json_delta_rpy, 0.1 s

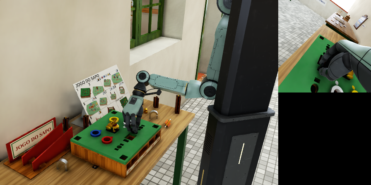R 166 376 119, -11 -2 -99, -67 74 6, 8, tips 20 42 148, 31 69 150, 8 70 150, -14 51 67. Base. Camera -943 705 857, 87 -27 -42, -28 -96 4

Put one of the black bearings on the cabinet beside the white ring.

{"arm": {"grip": 0.00, "thumb": {"thumb_x": -0.5, "thumb_y": -8.0, "thumb_z": 2.5}, "index": {"index_x": 1.0, "index_y": 4.5, "index_z": 1.5}, "middle": {"middle_x": 0.5, "middle_y": 4.5, "middle_z": 2.0}}}
